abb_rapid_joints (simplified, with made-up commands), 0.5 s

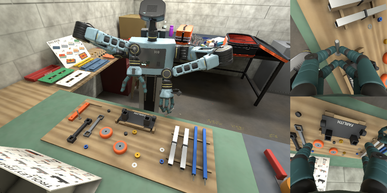R joints 131 37 -109 133 95 -74 2, 386 -80 215, 39 1 -92, -2 100 1, 112, tips 19 -66 131, 19 66 131, -19 66 131, -19 -66 131. L joints 111 39 -118 134 -115 75 65, 411 120 96, 43 7 -90, 76 -57 32, 3, tips 19 7 131, 19 -12 131, -19 -6 130, -19 6 130. Torso joints 669. Base. Camera 1054 31 652, -81 -6 -58, -9 100 3
T_ROB_R: MoveAbsJ [130.6,36.6,-108.6,132.7,95.1,-74.0,2.1], v10, fine, tool0;
T_ROB_R: g_MoveTo 111.7;
T_ROB_R: Set_thumb [18.6,-66.0,131.1];
T_ROB_R: Set_index [18.6,66.1,131.1];
T_ROB_R: Set_middle [-18.6,66.0,131.1];
T_ROB_R: Set_ring [-18.6,-66.0,131.1];
T_ROB_L: MoveAbsJ [110.9,38.7,-118.3,133.8,-114.5,74.6,65.3], v10, fine, tool0;
T_ROB_L: g_MoveTo 2.6;
T_ROB_L: Set_thumb [18.6,7.2,131.1];
T_ROB_L: Set_index [18.6,-11.6,131.1];
T_ROB_L: Set_middle [-18.6,-5.8,130.0];
T_ROB_L: Set_ring [-18.6,5.8,130.0];
Set_torso [669.4];
Set_base [0.0,0.0,0.0];

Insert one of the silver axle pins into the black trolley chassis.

T_ROB_R: MoveAbsJ [130.6,36.7,-108.7,132.6,95.2,-74.0,1.8], v10, fine, tool0;
T_ROB_R: Set_thumb [18.6,-65.8,131.2];
T_ROB_R: Set_index [18.6,65.7,131.2];
T_ROB_R: Set_middle [-18.6,65.7,131.2];
T_ROB_R: Set_ring [-18.6,-65.7,131.2];
T_ROB_L: MoveAbsJ [96.8,52.2,-112.4,126.0,-99.8,30.1,48.0], v200, fine, tool0;
T_ROB_L: g_MoveTo 0.0;
T_ROB_L: Set_thumb [18.6,-1.9,127.2];
T_ROB_L: Set_index [18.6,3.0,125.1];
T_ROB_L: Set_middle [-18.6,4.1,125.3];
T_ROB_L: Set_ring [-18.6,-4.0,125.3];
